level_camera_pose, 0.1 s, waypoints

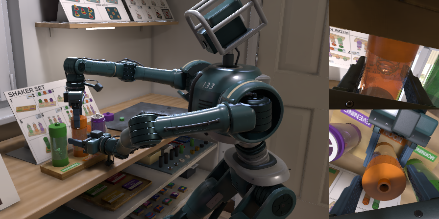R -321 395 1184, 0 100 0, 14 0 -99, 72. L -330 468 1189, -89 0 46, -46 0 -89, 56. Base. Camera 558, 0 28 96, 100 -1 0
R420599546500600500514500401072 L418617547411500546454500411056 B500500500

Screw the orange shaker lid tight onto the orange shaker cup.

R420599546500600500533500406032 L418617547411500546454501411047
